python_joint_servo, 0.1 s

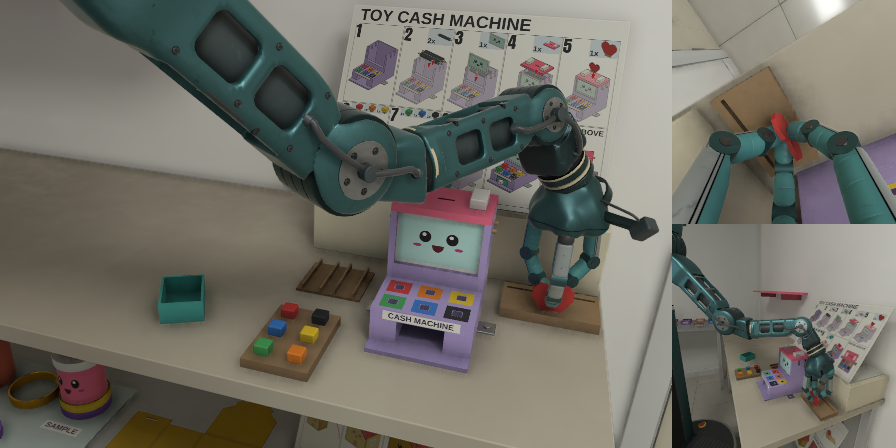R joints -3 39 59 -16 -61 -155, 651 5 42, 0 0 -100, -95 32 0, 1, tips 0 -8 151, 10 6 153, -6 3 152. Torso joints 662. Base. Camera 31 -450 456, 49 77 -42, 85 -52 3
arm.servo_j([-0.058, 0.675, 1.034, -0.284, -1.065, -2.702])
arm.gripper.move(0.001)
arm.move_thumb(0.000, -0.008, 0.151)
arm.move_index(0.010, 0.006, 0.153)
arm.move_middle(-0.006, 0.003, 0.152)
torso.move(0.662)
base.move(0.000, 0.000, 0.000)

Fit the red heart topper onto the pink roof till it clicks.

arm.servo_j([-0.059, 0.672, 1.092, -0.276, -1.117, -2.718])
arm.gripper.move(0.035)
arm.move_thumb(0.000, 0.020, 0.130)
arm.move_index(-0.029, -0.016, 0.116)
arm.move_middle(0.028, -0.017, 0.117)
base.move(0.000, 0.000, 0.001)
